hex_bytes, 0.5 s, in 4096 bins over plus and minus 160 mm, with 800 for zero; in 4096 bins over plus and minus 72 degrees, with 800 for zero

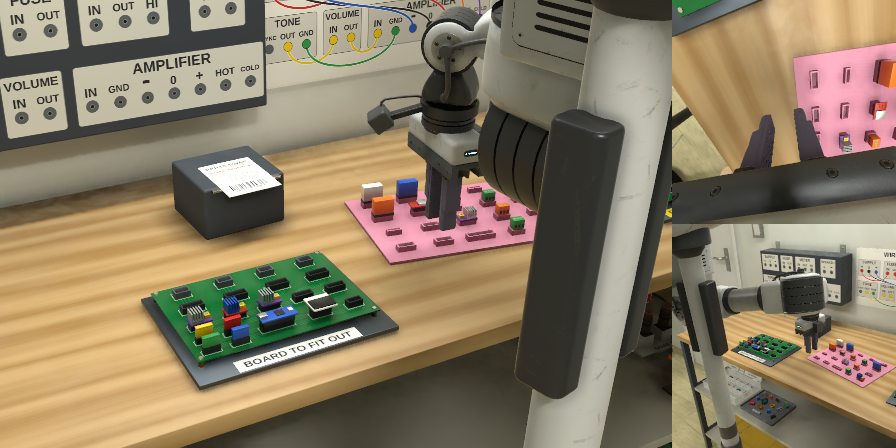R 139 551 1069, 0 100 0, -40 -1 92, 24. Base. Camera 628, 1 47 88, 100 -2 0

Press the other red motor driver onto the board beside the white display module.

24D8E582E8017FC858C8E800800800
